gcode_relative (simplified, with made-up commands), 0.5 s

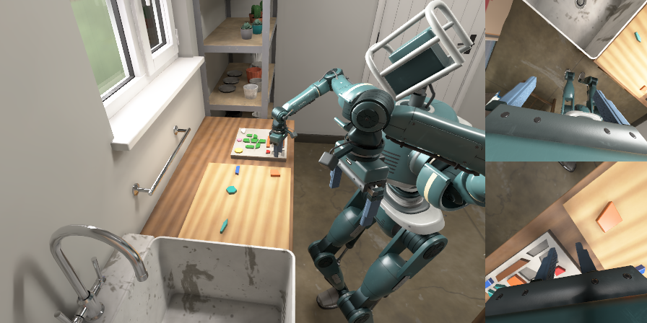R 237 -503 72, -1 -1 -100, 72 69 -1, 37. L 381 239 451, 0 0 -100, 0 -100 0, 110. Base. Camera 713 625 887, -20 -79 -58, -96 27 -3

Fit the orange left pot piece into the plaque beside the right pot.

T1 G91 G1 X35.9 Y65.8 Z-0.6 A0.2 B0.2 C19.1 S36.8
